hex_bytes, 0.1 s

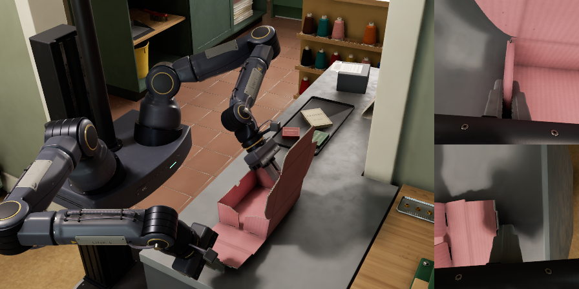R -35 859 798, 49 83 27, -44 51 -74, 0. L 146 851 1103, 55 73 -40, -51 -9 -85, 9. Base. Camera 888, -2 55 84, 100 4 0

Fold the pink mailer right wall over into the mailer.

81677179B8078A17FFD1680080F801843804836F62800800800
